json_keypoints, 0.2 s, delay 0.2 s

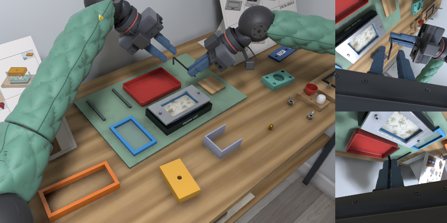R 785 -272 139, 42 54 -73, -79 62 0, 3. L 823 -207 200, -39 -62 -68, -42 -54 73, 24. Base. Camera 302 246 667, 53 -48 -70, -63 -78 6
{"right": {"points": [734.8, -336.7, 226.6, 794.5, -279.1, 139.0, 776.1, -264.7, 139.1]}, "left": {"points": [870.0, -133.0, 281.3, 813.9, -219.1, 215.7, 832.2, -195.4, 183.6]}, "base": [0.0, 0.0, 0.000]}

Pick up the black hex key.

{"right": {"points": [734.7, -336.8, 226.6, 793.1, -278.3, 139.1, 777.3, -265.8, 139.2]}, "left": {"points": [857.5, -157.3, 254.9, 801.2, -242.1, 188.1, 818.3, -220.1, 158.3]}, "base": [0.1, 0.1, 0.000]}
